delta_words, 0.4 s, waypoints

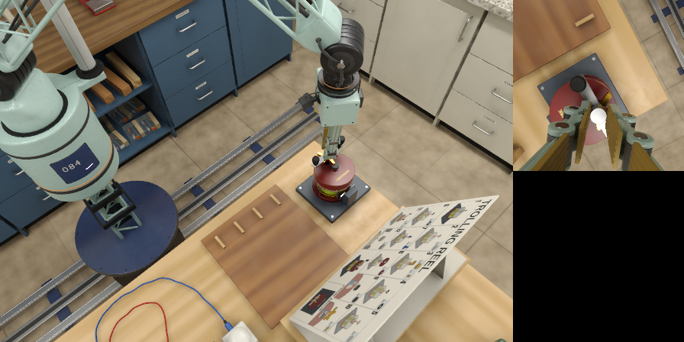R 137 870 638, 0 100 0, -5 0 100, 22. Camera 1056, -6 83 55, 100 7 0

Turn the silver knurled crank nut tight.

R away 1 tipaway 0 open 15
